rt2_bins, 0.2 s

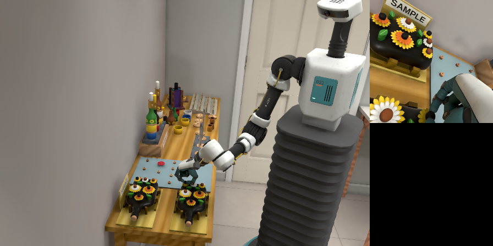R 395 -420 69, 0 0 -100, 10 -100 0, 3, tips 18 34 106, 19 58 108, 6 45 63, -10 42 56, -22 42 51. Base. Camera 1440 233 977, -75 -48 -45, -55 83 4

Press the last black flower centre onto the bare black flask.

0 128 129 126 128 128 128 254 128 128 128 128 128 128 128 128 128 128 128 128 128 128 128 128 128 128
